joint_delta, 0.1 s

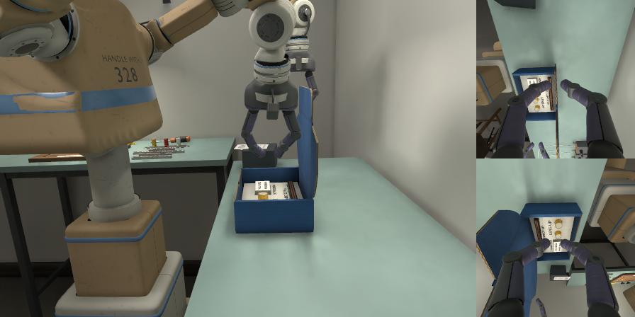R joints 115 29 -118 104 -48 24 -7, 393 -133 176, -4 36 -93, -100 3 6, 16, tips 0 -17 145, 0 15 146. L joints 119 2 -125 65 -72 40 -29, 476 152 225, 0 0 -100, 100 0 0, 15, tips 0 16 146, 0 -15 147. Torso joints 556. Base. Camera 382 -760 320, -8 97 -24, 100 7 -5

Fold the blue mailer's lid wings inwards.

R583452474435430577472492t500502500i500498500 L501499499498499502499501t500500500i500499500 T499 B500500500
